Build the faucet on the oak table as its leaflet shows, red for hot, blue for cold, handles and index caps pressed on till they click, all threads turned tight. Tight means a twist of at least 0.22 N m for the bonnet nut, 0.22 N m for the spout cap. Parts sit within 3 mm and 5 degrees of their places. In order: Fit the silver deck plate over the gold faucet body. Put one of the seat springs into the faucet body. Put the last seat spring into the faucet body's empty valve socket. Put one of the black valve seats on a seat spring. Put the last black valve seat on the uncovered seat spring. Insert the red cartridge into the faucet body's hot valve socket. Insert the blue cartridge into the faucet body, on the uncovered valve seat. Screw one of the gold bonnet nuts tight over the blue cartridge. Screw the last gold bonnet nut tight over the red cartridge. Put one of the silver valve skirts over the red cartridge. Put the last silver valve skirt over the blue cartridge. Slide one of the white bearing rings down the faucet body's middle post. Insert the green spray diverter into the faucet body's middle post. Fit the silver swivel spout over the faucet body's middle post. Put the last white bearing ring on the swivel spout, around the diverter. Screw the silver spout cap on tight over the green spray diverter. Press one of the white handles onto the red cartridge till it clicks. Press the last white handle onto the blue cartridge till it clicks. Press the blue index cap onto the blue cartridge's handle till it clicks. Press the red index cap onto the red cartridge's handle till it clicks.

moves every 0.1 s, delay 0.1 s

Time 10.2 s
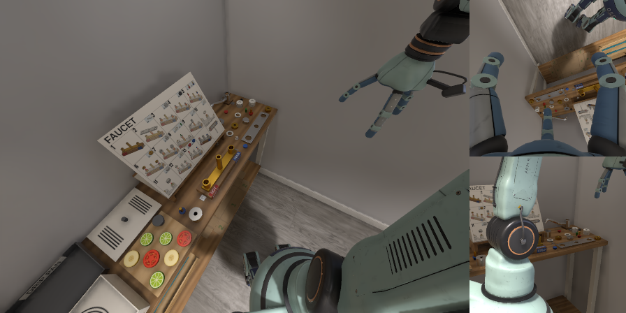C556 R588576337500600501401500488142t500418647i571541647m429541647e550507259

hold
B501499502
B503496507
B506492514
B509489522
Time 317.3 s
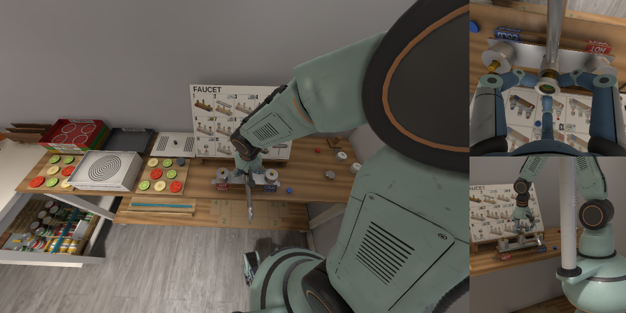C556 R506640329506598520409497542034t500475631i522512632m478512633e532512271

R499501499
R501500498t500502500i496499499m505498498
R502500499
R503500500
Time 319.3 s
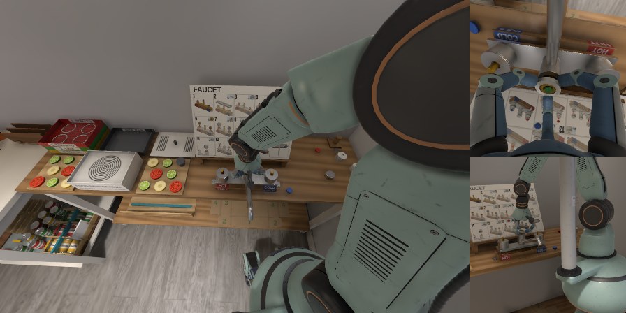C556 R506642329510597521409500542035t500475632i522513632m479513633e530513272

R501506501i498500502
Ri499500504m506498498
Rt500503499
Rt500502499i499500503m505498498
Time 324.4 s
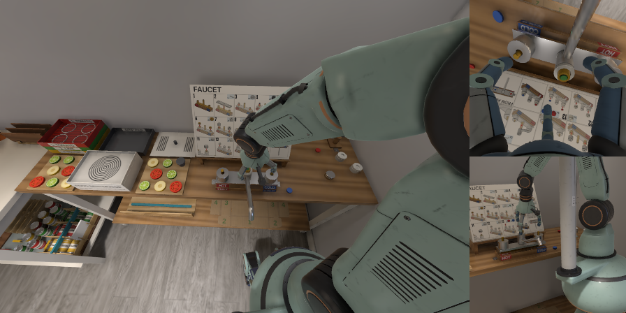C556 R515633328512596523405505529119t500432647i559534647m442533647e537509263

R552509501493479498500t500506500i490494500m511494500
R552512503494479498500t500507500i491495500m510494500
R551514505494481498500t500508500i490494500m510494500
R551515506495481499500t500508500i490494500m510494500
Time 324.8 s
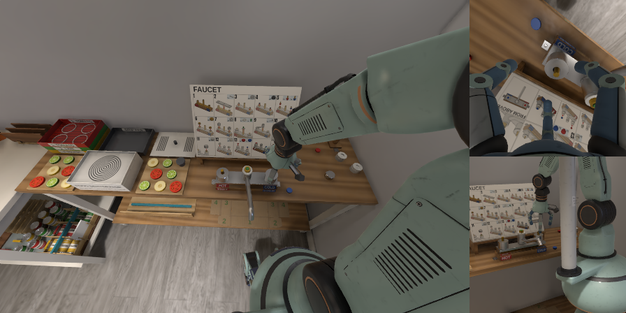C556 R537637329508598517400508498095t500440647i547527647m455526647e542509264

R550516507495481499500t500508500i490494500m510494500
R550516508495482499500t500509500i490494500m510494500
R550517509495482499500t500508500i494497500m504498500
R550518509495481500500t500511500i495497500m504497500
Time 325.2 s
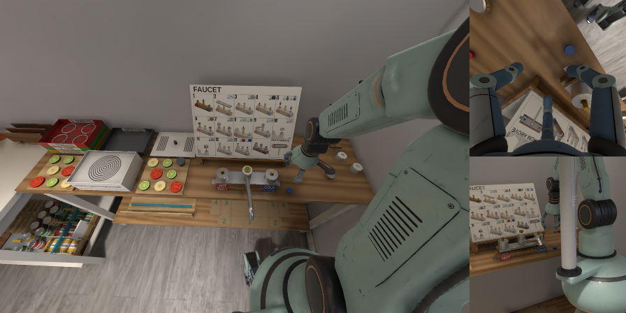C556 R559644332505599511405508470071t500450647i536520647m466520647e548512274

R549520509496480500500t500512500i496498500
R549521510496479500500t500502499i496498499m503498499
R545521510496480500500t500508498i487492496m513493496
R541520510496482501500t500504499i495497499m504498499
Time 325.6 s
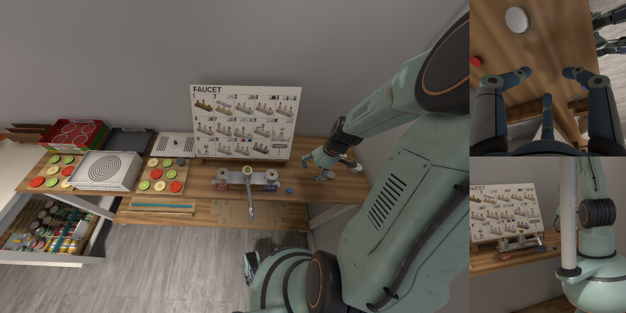C556 R581652336502600505418504443056t500462647i530517647m470517646e559520286

R534517508497485501500t500513497i488493496m512494496
R523511505498489500500t500500501i503502501m497502501
R513506503499494500500t500499501i507504502m493504502
Rt500496502
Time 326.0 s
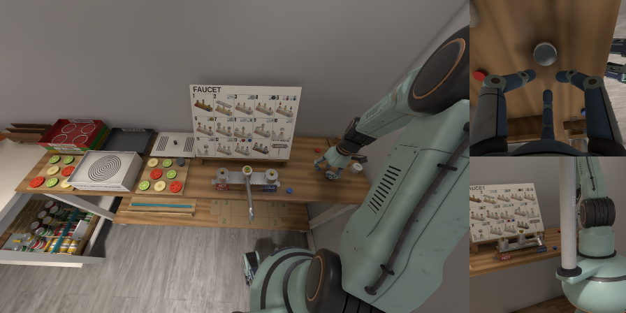C556 R596659339499600500433499426035t500470645i520512644m480512644e569528294

hold
hold
hold
R504500499
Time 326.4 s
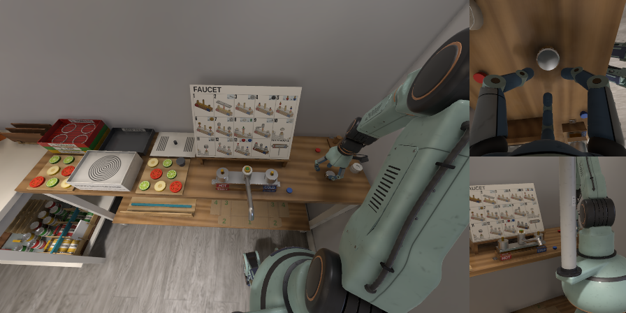C556 R597660340499600500434499425051t500466647i529517647m471517646e570528295

R508500498500501499500
R512500497500503499500
R515499497501504500500
R514499497501504500500
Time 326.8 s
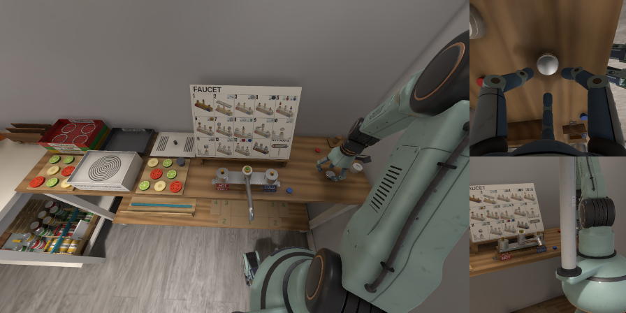C556 R600660339500600500432500426052t500466647i529517647m471517646e571529295

R510499497500503500500
R505500499
R502500500
hold
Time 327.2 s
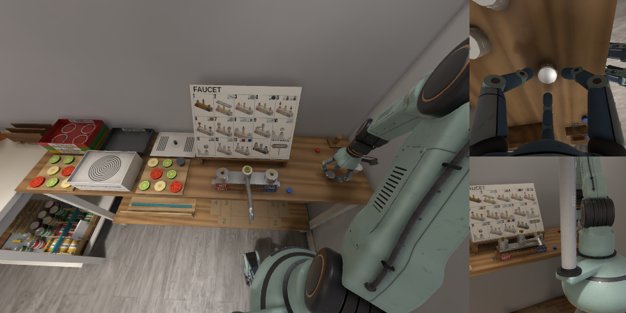C556 R605660338500600500429500429052t500466647i529517647m471517646e574529294

hold
R500505500
R500510500
R500514500
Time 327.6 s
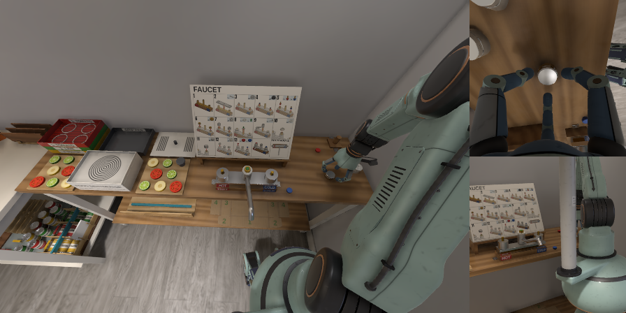C556 R605661338500600500429500429052t500466647i529517647m471517646e574529294

R500515499
R500512499
R500507500500500499500
R500504500
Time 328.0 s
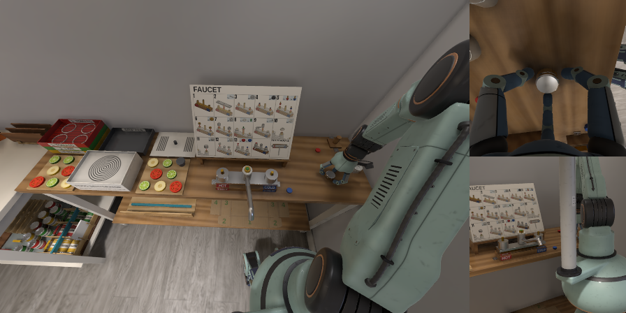C556 R605666338500600500429500429052t500466647i529517647m471517646e576532297

hold
R500500500
hold
Rt500505500i496498500m504498500
hold
Rt500505500i496497500
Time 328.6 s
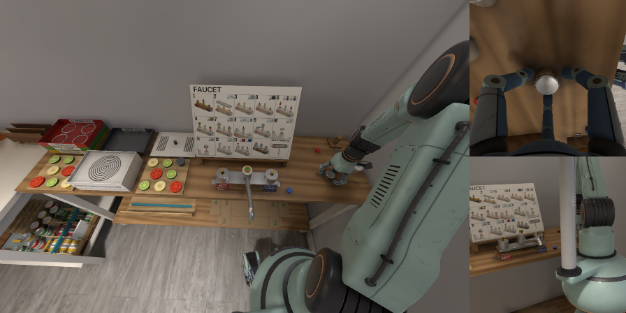C556 R605667338501600500429501429050t500467647i528516647m471517646e576533298

Rt500505500i496497500m504498500
Rt500505500i496497500m504498500
Rt500505500i495498500m504498500
Rt500501500i495498500m499500500
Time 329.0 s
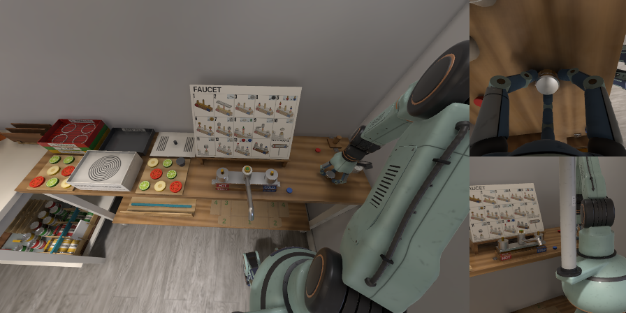C556 R605667338501600500429501429038t500474647i523513647m476514646e576533298

Rt500503499i497498499m503498499
Rt500508497i491495496m510494496
Rt500510496i489493495m514493495
Rm512493495
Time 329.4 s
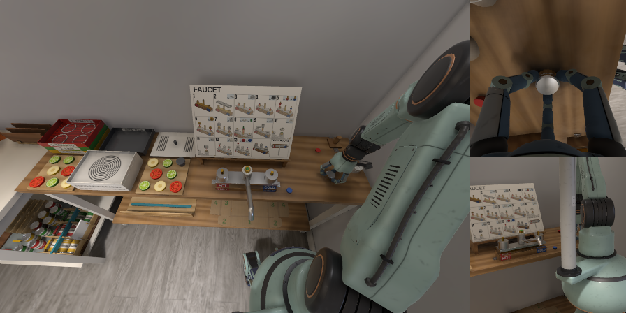C556 R605667338501600500429501429035t500475647i521512647m476514646e576533298

R500497500i489494495
R499494500
R495490499500499500500
R489486499500497500500
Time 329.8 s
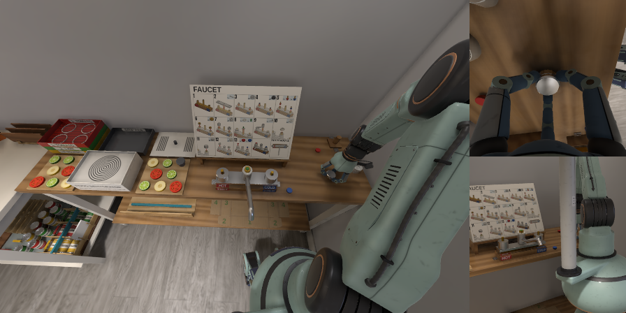C556 R605666338501600500429501429033t500476646i521512646m477513646e575532297

R479481497500495500500t500509497i489493495m512493495
R468479496499492500500t500510496i487493494m514492494
R461479495499490501500t500511495i485492492m515492493
R456479495500489501500t500512495i485491492m516491493
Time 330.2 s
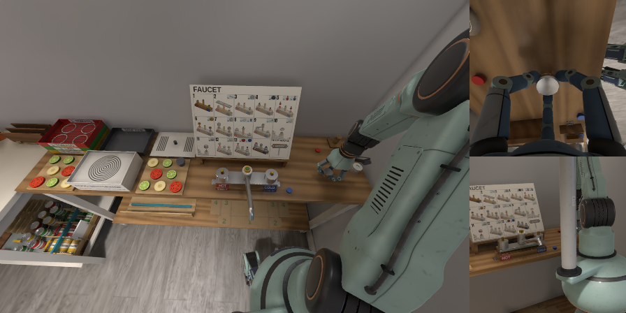C556 R596658336501600500435501424033t500476646i521512646m477513646e568526293

R455480495500489500500
R454480495500489500500
R455480495500489501500
R456480495500489501500
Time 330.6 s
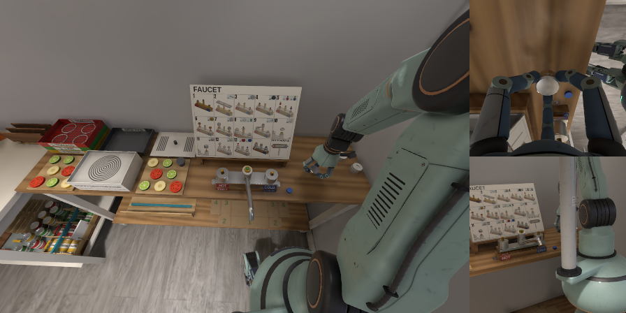C556 R576649334501600500449501414032t500477646i520511646m478513646e557518284

R456481496499489501500
R454481496499489501500
R455480496500489501500
R455480496500489501500
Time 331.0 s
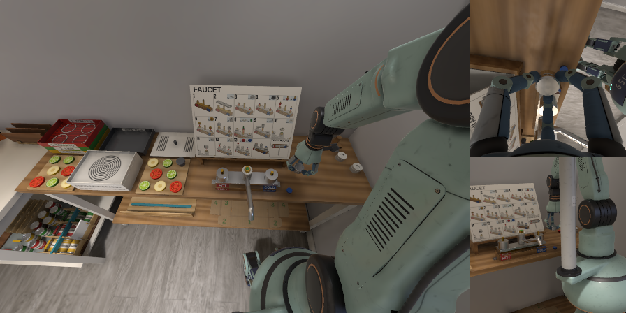C556 R556641332501600500464500407032t500477646i520511646m478513646e548513275

R454480496500488501500
R454482497500489501500
R453484496500488500500
R454488496499488500500
